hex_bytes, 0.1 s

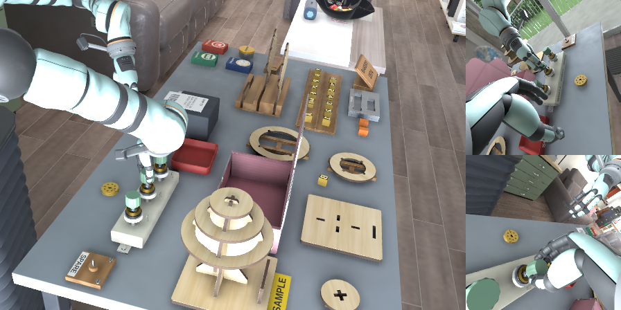R -117 630 784, 0 100 -1, -32 0 95, 21, tips 11 21 105, 21 54 106, 6 56 105. L -191 583 971, 0 100 0, -52 0 85, 52, tips 13 -7 105, 20 -72 105, 5 -72 105. Camera 732, 6 58 81, 99 -10 0

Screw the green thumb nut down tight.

8017FB7FB809804AA6EA480F8047FF8008008008008008008007FF8008008008005B8800800800800800800800800800
